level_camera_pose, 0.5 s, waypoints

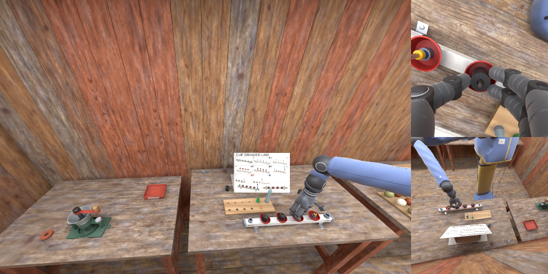R 546 789 475, 2 100 -2, -92 1 -38, 26, tips 0 -25 177, 15 24 179, -15 24 178. Base. Camera 887, 0 50 87, 100 1 0
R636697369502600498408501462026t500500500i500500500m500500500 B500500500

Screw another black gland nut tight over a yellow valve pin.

R636697368501600498400501498006t500514495i500488497m500490497
